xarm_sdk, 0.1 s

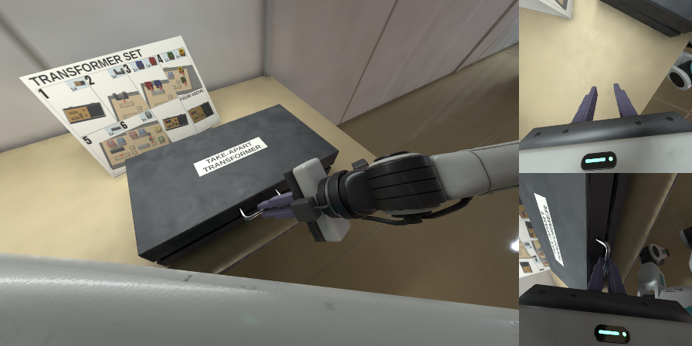R 308 8 894, 17 59 -79, -68 -50 -53, 10. L 180 506 978, 0 0 -100, -38 -92 0, 40. Base. Head 6 54. Camera 142 7 1267, 58 6 -81, 10 -100 0
right.set_servo_cartesian([307.7, 8.3, 893.6, -146.1, 18.6, -41.5])
right.set_gripper_position(65)
left.set_servo_cartesian([179.9, 505.8, 978.1, -179.9, 0.2, -22.3])
left.set_gripper_position(266)
base.move(0.0, 0.0, 0.0)
head.move(5.7, 54.4)

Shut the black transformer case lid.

right.set_servo_cartesian([306.9, 7.3, 889.7, -146.4, 18.5, -41.6])
right.set_gripper_position(44)
left.set_servo_cartesian([179.8, 505.8, 978.1, -179.9, 0.1, -22.3])
